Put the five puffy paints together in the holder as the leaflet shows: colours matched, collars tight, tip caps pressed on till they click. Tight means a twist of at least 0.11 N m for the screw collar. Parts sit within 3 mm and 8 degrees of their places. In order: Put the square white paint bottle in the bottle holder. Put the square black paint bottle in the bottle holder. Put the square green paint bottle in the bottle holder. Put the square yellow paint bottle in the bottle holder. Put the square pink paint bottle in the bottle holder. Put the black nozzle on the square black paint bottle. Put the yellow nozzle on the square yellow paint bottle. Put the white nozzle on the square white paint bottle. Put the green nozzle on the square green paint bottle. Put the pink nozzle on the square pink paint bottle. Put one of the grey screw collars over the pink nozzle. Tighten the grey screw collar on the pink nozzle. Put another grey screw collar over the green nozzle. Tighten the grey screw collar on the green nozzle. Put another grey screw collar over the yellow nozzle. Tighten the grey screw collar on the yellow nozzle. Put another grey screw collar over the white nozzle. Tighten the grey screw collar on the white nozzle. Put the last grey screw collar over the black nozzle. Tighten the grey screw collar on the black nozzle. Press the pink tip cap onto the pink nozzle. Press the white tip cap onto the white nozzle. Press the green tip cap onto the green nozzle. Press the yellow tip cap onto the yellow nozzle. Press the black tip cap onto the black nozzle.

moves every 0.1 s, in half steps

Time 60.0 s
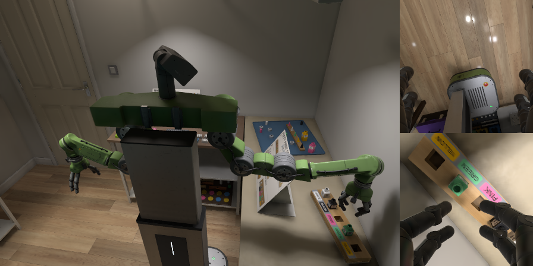C532 R650719434503600503426500567035t518474646i518525647m482525647r482475647e574671450 L330722497500600501546500589126t518574647i518426647m482426647r482574647e401683485

R492488629
R492494636
R492496636502502501500
R493498634
R491500633502502501500
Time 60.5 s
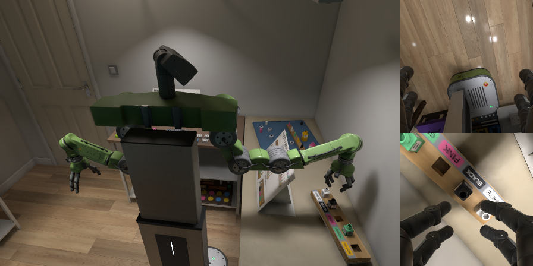C532 R649717468503600503427500568036t518474646i518526647m482526647r482474647e572674466 L330722497500600500546500589126t518574647i518426647m482426647r482574647e401683485

R493498634
R493498634500502500500
R493498634
R493500632502502501500
R493506628e507482560 Le500502500
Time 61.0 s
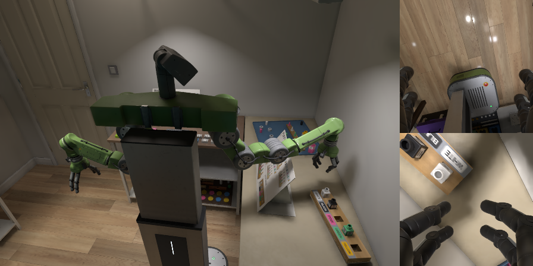C532 R648718503502600502428500569036t518474646i518526647m482526647r482474647e574673482 L330722497500600500546500589126t518574647i518426647m482426647r482574647e401683485

R492516619
R492532589
R495546554
R498548523
R500540504
